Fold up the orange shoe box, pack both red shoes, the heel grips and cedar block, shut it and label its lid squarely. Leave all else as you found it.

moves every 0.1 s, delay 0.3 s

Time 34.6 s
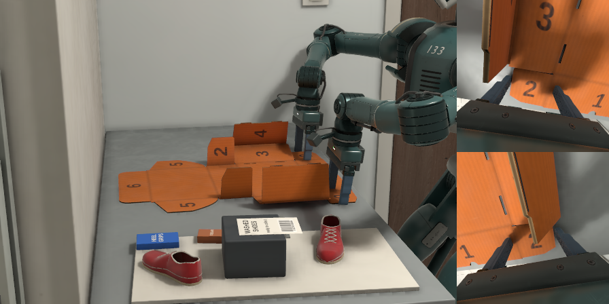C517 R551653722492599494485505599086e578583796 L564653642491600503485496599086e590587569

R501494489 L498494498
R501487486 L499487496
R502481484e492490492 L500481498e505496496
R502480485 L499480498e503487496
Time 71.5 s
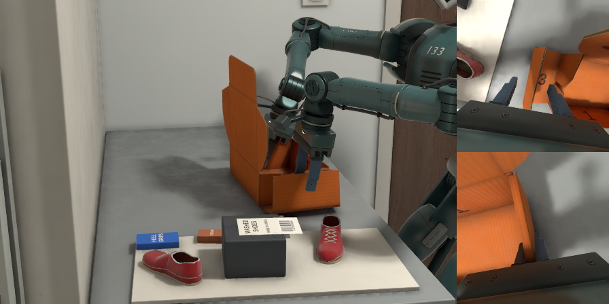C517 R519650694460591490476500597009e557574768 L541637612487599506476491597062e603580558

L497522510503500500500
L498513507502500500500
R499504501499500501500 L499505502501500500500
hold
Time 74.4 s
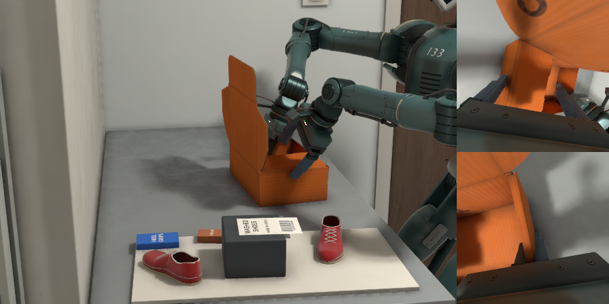C517 R519650694460591490475500597009e558574768 L533630641454580539479447582100e603585559

L502510495489500497500
L500510498485500495486
L499510500483500495500
L499510500482500495496
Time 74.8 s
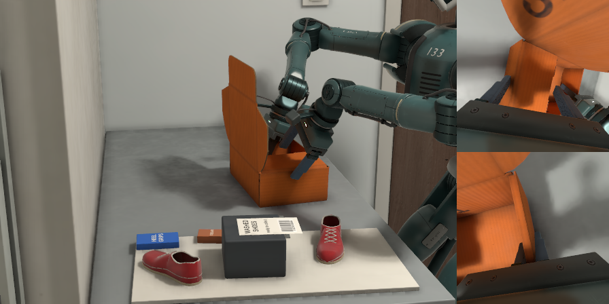C517 R519650694460591490475500597009e558574768 L534632639456583535478453585083e602584559

L500513499482500495500
L500514498483499495494
L501516497484499495500
L501516496487500497490
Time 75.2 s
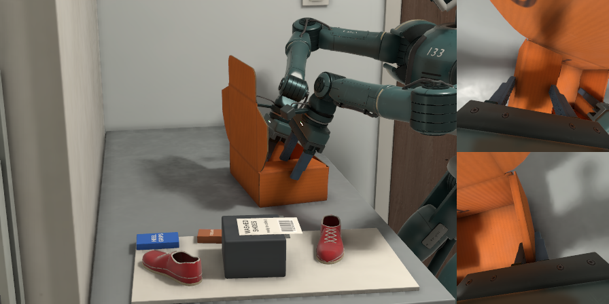C517 R519650694460591490475500597009e558574768 L534636638462592509476480595070e591580568

L501516494491500503500
L502516493495500507487
L502513492498500506500
L502511492500500503484
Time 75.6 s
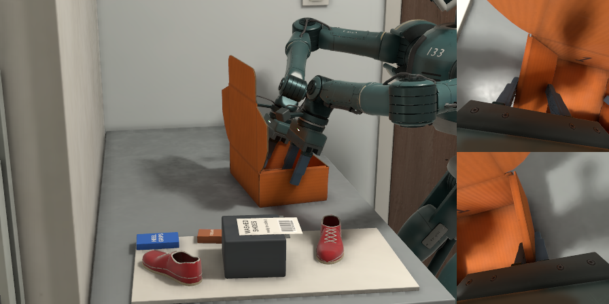C517 R519650694460591490475500597009e558574768 L535642637466594492475499597054e585580574

L502508491
L502504491
hold
hold
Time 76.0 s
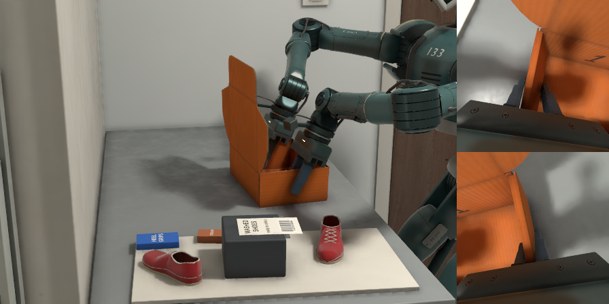C517 R519650694460591490475500597009e558574768 L536647634459591490475500597030e587582572

hold
L500501497499499499480
hold
hold
hold
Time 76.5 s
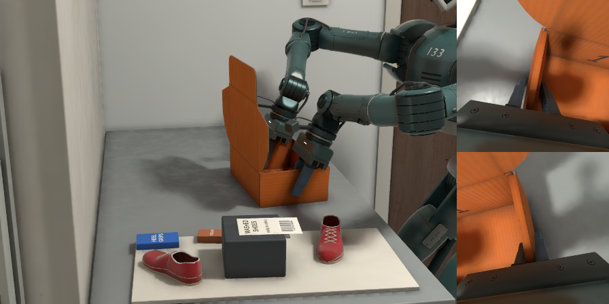C517 R520650693460591490475500597009e557574768 L536647632458590491475499597030e588583570

L500502500499500499496
hold
L500502500499500499497
L500502499499500500497
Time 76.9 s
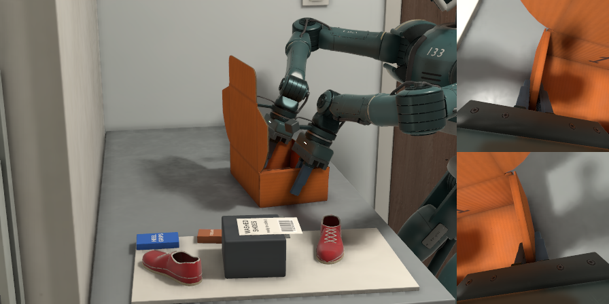C517 R520650693460591490475500597009e557574768 L536647632459591490475499597013e588583570

L500502499500500500497
L500502500500500499505
hold
L499502500499500499500
hold
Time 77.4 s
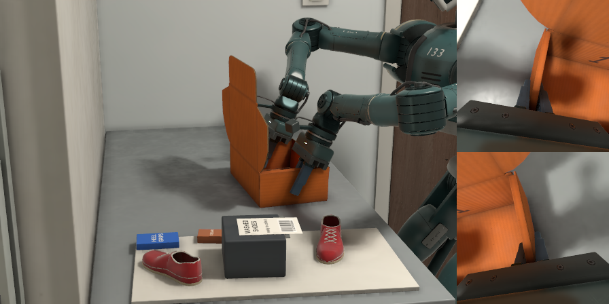C517 R520650693460591490475500597009e557574768 L536647632458590490475499597012e588583570

L500502500500500499509
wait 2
L499511500
L499519500
L499523500
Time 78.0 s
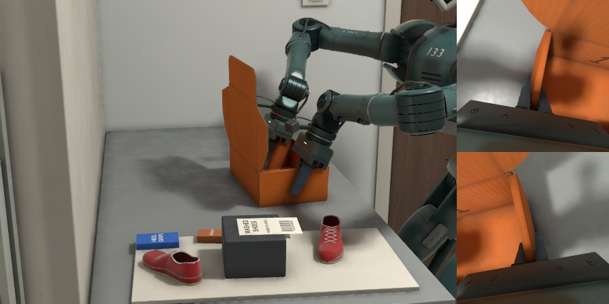C517 R519650694460591490476500597009e558574768 L536647632459591490475499597010e588583570

L500521500
L500519500
hold
L499518499
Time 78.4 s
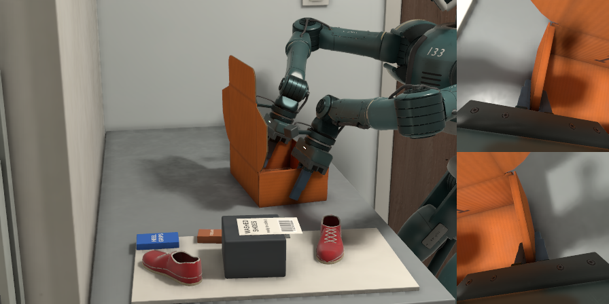C517 R520650694460591490476500597009e557575768 L536650632460591490475500597010e588584571

hold
L499516499499501502504
R499500500 L499507500
R499496501 L498499501
R496496506499502501500 L490497505500504502500e496495504
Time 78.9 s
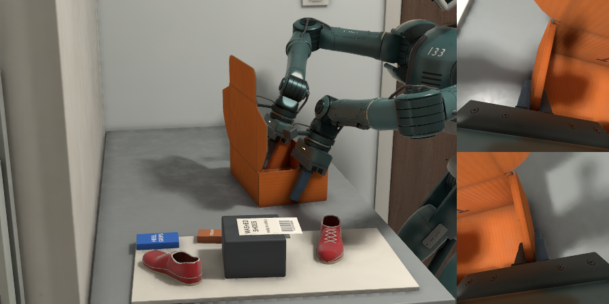C517 R520650694460591490476500597009e557575768 L536651632461591490475499597010e588585571

R493496511499505501500 L480497508500507502500
R491499513499506500500 L476498510500508501500
R490500512499506500500 L477499510500507501500
R494500508 L485500507
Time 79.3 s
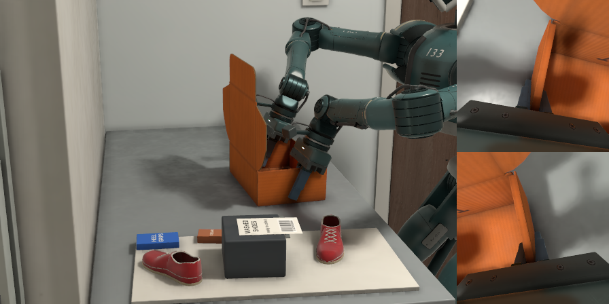C517 R519649696459591492479499598009e558574769 L533650633460591491478500598010e586583573

R498500503499501499500 L494500503500502501500
hold
hold
hold
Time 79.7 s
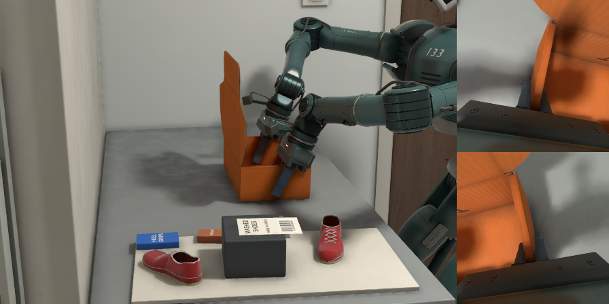C517 R515649700458591494486500599009e559574771 L526650637459591494485500599010e583583576

hold
B500501499
B499504495
B498509489
B497515483
B497520478
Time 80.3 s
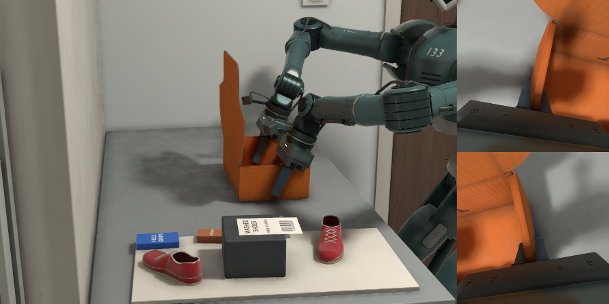C517 R515649700458591494486500599009e560574771 L525650637459591494485500599010e583583576

B496524473
B496527469
B495530465
B495533462
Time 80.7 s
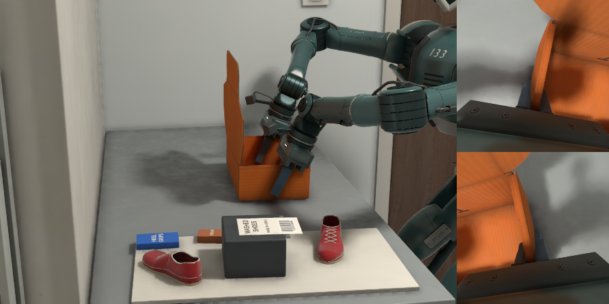C517 R519649701458591497492500600009e568574769 L525650637459591496491500600010e579583572

B494535459
B494536458
B494538456
B494538456
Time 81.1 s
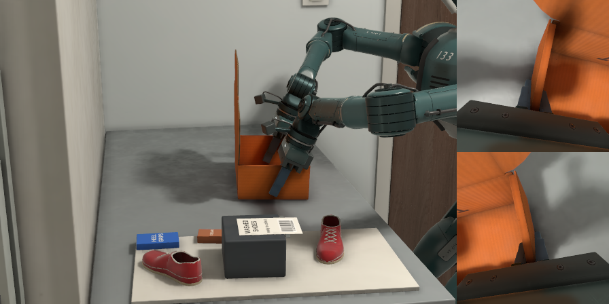C517 R524649701458591501501500600009e578574765 L525650637458591500500500600010e573583569

B494538456
B495537457
B495535459
B495532463
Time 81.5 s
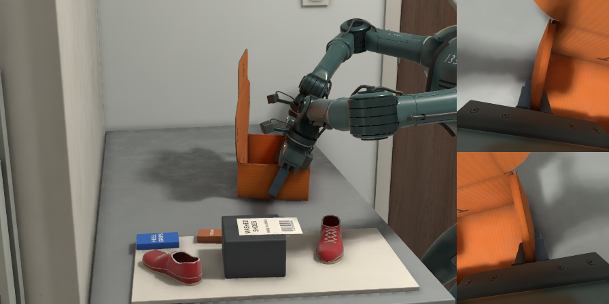C517 R532649702458591506514500599009e594574758 L525650638459591505513500599010e564583564

B495529466
B495526470
B496523474
B497518480
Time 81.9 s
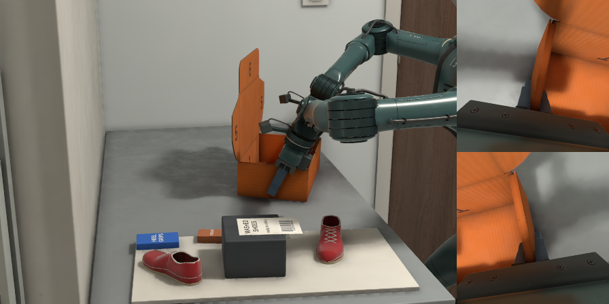C517 R540649701459591511526500597009e607574750 L524650639460591510525500597010e554583560

B498513485
B499508491
hold
hold
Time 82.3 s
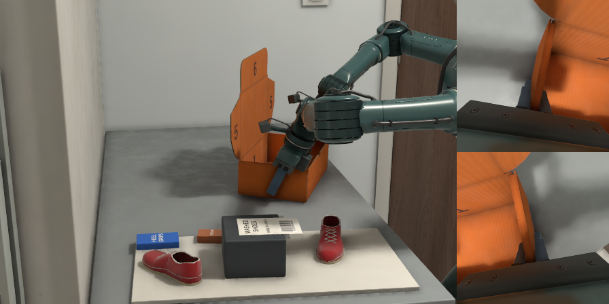C517 R545649700460591515534500594009e617574742 L524650639461591514533500594010e547583558

hold
hold
hold
R500502500500500500500 L500502500500500500500
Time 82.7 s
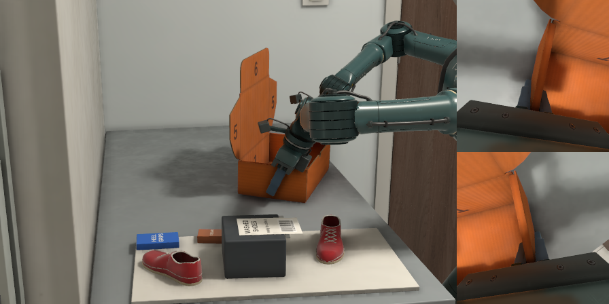C517 R545649700460591515535500594009e617574742 L524650639461591514534500594010e546583558

R500504500500500500515 L500504500500500500515
R500504500 L500504500
hold
hold
R501500501 L500501499
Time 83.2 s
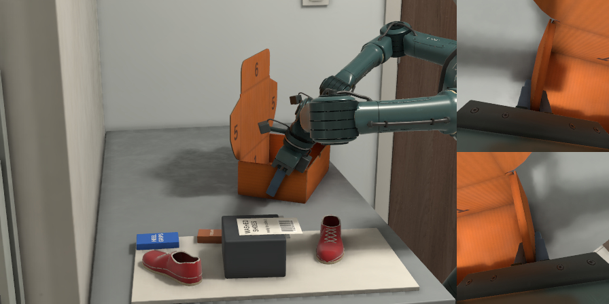C517 R545649700460591515535500594019e617574741 L524650639461591514534500594015e546583559

R503483500 L502486499
R504464499 L504468498
R505452498 L506456498
R506455500499502499506 L506457496
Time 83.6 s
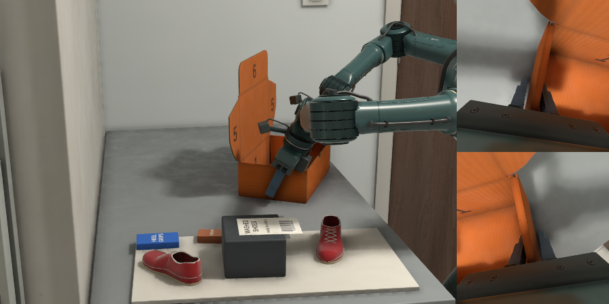C517 R545649700461591515535500594024e618573742 L524650639462591514534500594025e546583558

R504464508494510497500 L506460491
R503474516488518494500 L507466482500497499540
R502479521484523492500 L509478470502485496540
R502480521483524492500 L512491461504473493540
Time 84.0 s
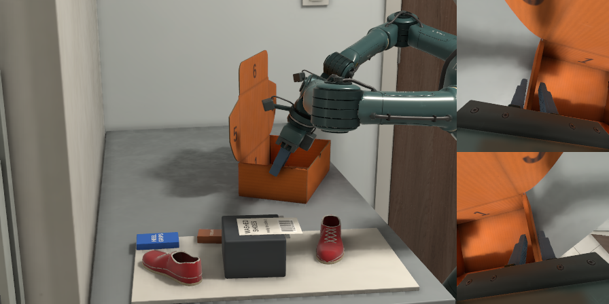C517 R547632699461591515536500593027e621567743 L526635638461591514534500594025e547576556

R502480521484524492500e509496504 L514499456505467492540
R502480521484524492500 L514500455505466492536
R502480521484524492500 L514500454505467492500
R501480521484524492500 L514501454505466492500e519500465
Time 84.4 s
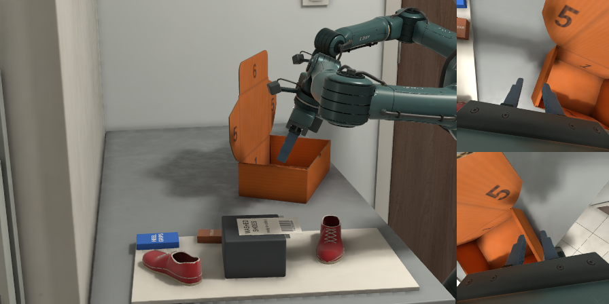C517 R549621708475597503566515573030e627565746 L531624624464593508507495600049e551572543

R499480521484524492500 L514501454505466492500
R497481521484524492500 L514501455505466491500
R491483520484524492500 L514501455505467491500
R484486517484523492500 L514501455505467492500
